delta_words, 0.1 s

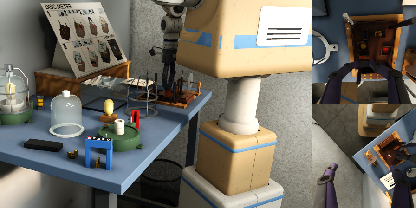R 233 178 1423, 0 100 0, -88 0 -47, 126, tips 0 -74 146, 0 74 147. L 67 346 1302, 1 100 0, 38 -1 93, 23, tips 0 20 145, 0 -19 146. Base. Camera 413, 2 31 95, 100 -5 0

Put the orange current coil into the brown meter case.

R tipaway 0 L left 1 near 2 close 15t500489496i500517494 B500500500
